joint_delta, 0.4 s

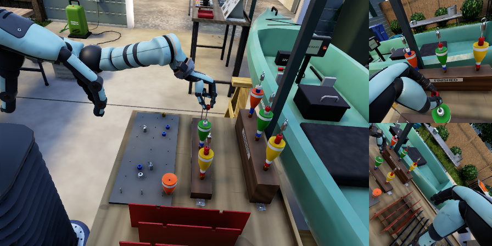R joints 146 91 -99 123 -108 96 -149, 408 -229 446, 0 0 -100, 100 0 0, 81, tips 13 -10 103, 18 89 104, 3 90 105. L joints 67 26 -27 72 57 -84 91, 697 92 211, 17 -47 -87, -94 -34 0, 4, tips 13 -28 104, 13 -50 105, 6 -38 53. Torso joints 240. Base. Camera 515 -477 616, 15 76 -63, 99 -14 7

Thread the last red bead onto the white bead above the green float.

L484497494498482524493496t501491497i502508497m500501501 B500500500
